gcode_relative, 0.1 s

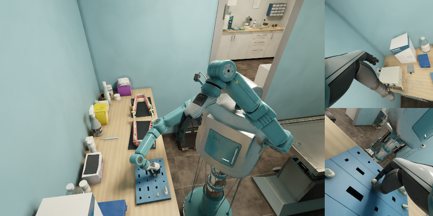R 401 -297 40, -1 0 -100, -80 60 1, 4, tips 15 33 125, 16 60 126, 6 44 70. L 485 -4 693, 8 0 -100, -100 0 -8, 96, tips 15 12 123, 21 -106 124, 4 -106 125. Base. Camera 873 233 1108, -59 -56 -58, -69 73 -1

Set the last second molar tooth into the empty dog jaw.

T1 G91 G1 X0.0 Y0.0 Z0.0 A0.0 B0.0 C0.0 S0.0
